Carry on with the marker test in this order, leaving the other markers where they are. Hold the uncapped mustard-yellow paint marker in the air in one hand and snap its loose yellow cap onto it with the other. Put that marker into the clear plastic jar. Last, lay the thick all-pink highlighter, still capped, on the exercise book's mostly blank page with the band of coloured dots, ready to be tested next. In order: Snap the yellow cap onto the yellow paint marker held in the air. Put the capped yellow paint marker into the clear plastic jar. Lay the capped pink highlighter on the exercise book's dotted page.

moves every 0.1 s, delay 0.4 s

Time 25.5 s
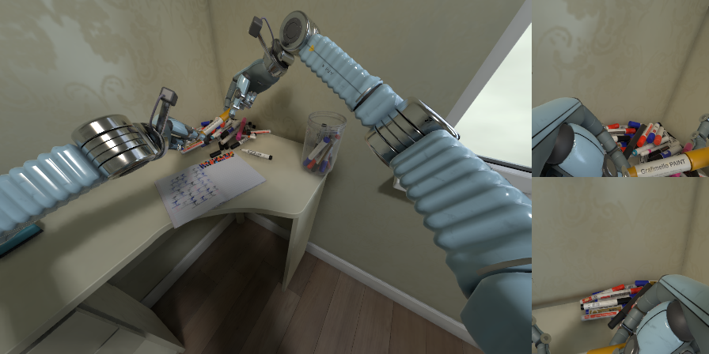C541 R474548377459575449445525580000t515569628i517598627m507569564r490565557l478563550e557535316 L455557359564558550563497423000t517426627i517401626m506432579r491436557l478437550e393554264

R505499503
R504499502
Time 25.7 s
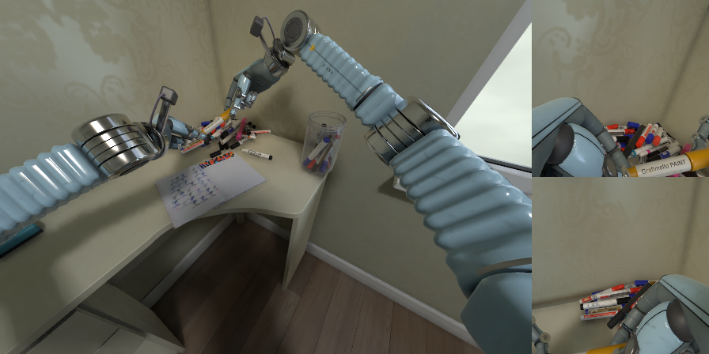C541 R475548377459575448445525580000t515569628i518598627m507569565r490565557l478563550e557535316 L455556359564558550563497423000t517426627i517401626m506432579r491436557l478437550e393554264

L499500500500499500500
hold
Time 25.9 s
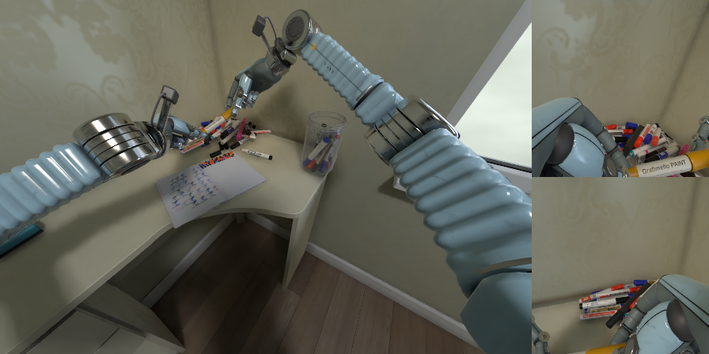C541 R476548378460575448445525579000t516569628i518598627m507569565r490565557l478563550e557534316 L456556359565557550563497422000t517426627i517401627m506433579r491436557l478437550e393554265

hold
Lt500490496i502512497m500501498
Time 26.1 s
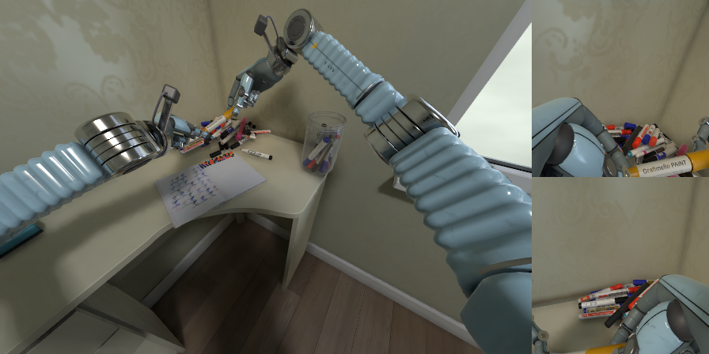C541 R477548379460575448444526579000t516569628i518598627m507569565r490565557l478563550e557534316 L457556360565557550563497422000t518426627i517401627m506433579r491436557l478437550e394554265

Lt500499500i500501500m500501500
Lt500503500i500498500m500500499
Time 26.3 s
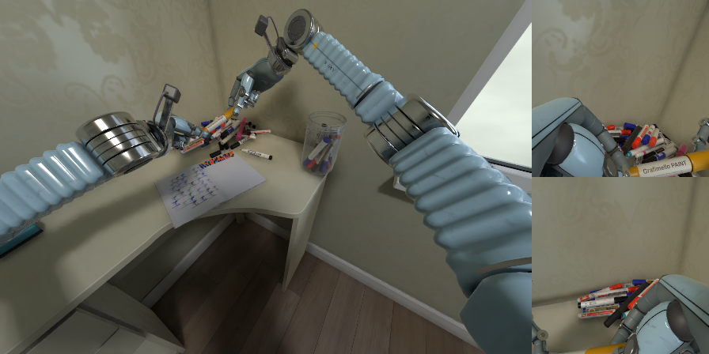C541 R477548379460575447444526579000t516569628i518598627m507569565r490565557l478563550e557534316 L457556360565557551563497422000t518426627i517401627m506433579r491436557l478437550e394554265

Lt499504500i499496500m500500499
Lt499505501i499490500m500499500r500500502l500500502
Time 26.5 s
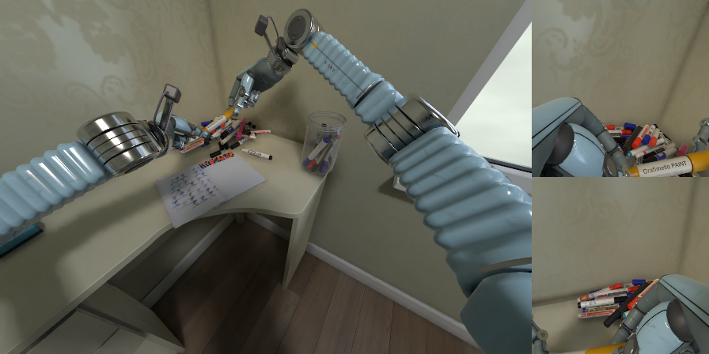C541 R477548379460575448444526579000t516569628i518598627m507569565r490565557l478563550e557534316 L457556360565557551563497423000t518426627i518401627m506433579r491436557l478437550e394555265

Lt498507498m501499501r500501508l501502507
Rt501514495i503484494 Lt498504499m501499502r500501506l501501505
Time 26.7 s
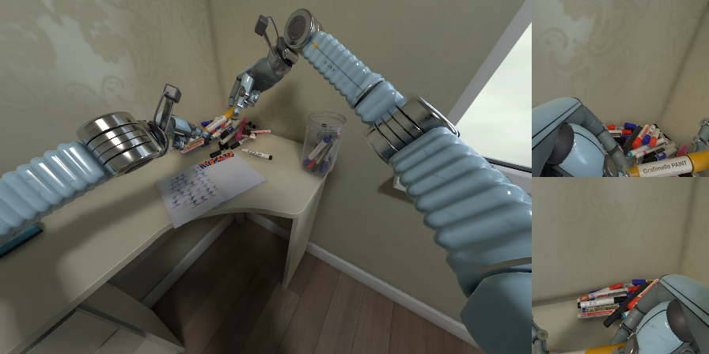C541 R477548379460575448444526579000t516569628i518598627m507569565r490565557l478563550e557534316 L457556360565557551563497423000t518427627i518400627m506433579r491436557l478437550e394555265

Rt500512496i502486495 Lt499498499m500499502r500503506l502501507
R500499500 Lt500499500r500500506l501499504
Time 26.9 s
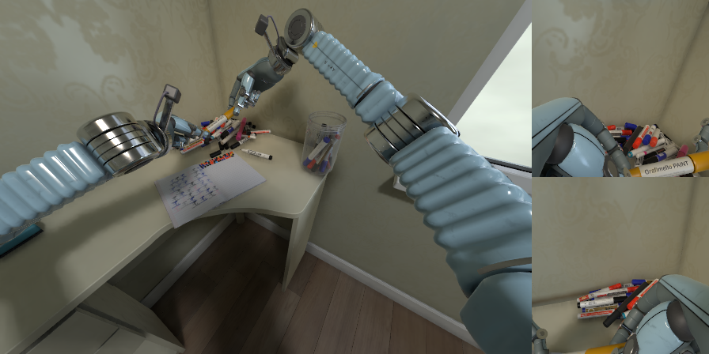C541 R477548379460575448444526579000t516569628i518598627m507569565r490565557l478563550e557533316 L456556360564557551563497423000t519429627i517398627m506433579r491436557l478437550e394555265

Lt500497499m500499501r500500506
L500499499t500494498r499498504l501500502
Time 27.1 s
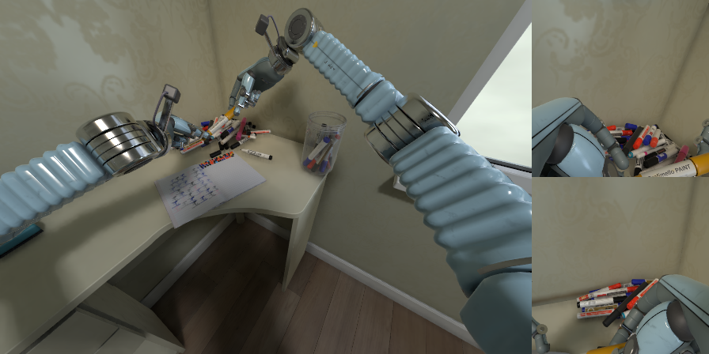C541 R478548379461576448444526579000t516568628i518598627m507569565r490565557l478563550e557533316 L456556360564557551563497423004t518433628i517391627m506433579r491436560l478438553e394555265

Lt499498499r500500503
R501498499500500499500 L496499496r500500502l501500502
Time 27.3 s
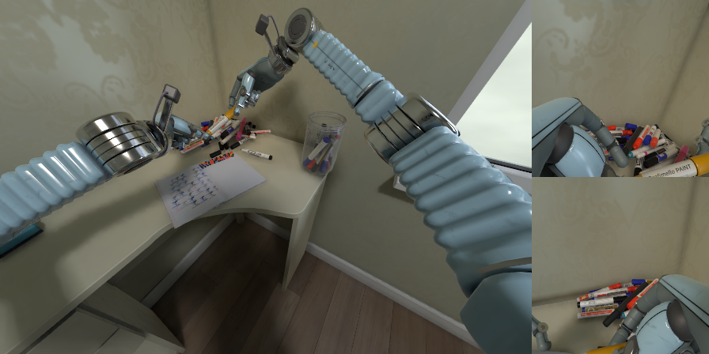C541 R478548379461576447444526579000t516568628i518598627m507569566r490565557l478563550e556533316 L456556360564557551563497423007t516435628i517390627m507432581r491437564l479439557e394555265

R503496498502501499500 L490499490l501500502
R507492497503501498500 L484497485501502502500
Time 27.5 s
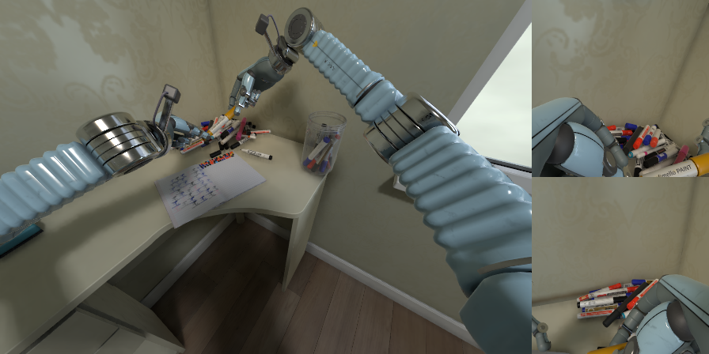C541 R478548379461576447444526579000t515568628i517598627m507569566r490565557l478563550e556533316 L456556360564557551563497423008t517435628i517389627m506430582r491438569l479438560e394555265

R512489497504501497500t501514496i503485495 L481496485503504506500
R515484497506501495500t501513496i503486495 L486495491504507509500
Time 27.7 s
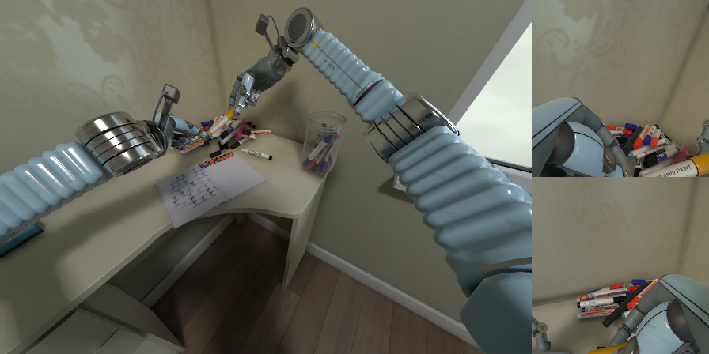C541 R478548379461576447444526579000t515568628i517598627m507569566r490565557l478563550e556533316 L456556360564557551563497423006t518432627i517389627m507430582r491437571l479439561e394554265

R518481497507501494500 L497496501505509512500e491490488
R520478497507501493500 L505497508506510513500e497493497
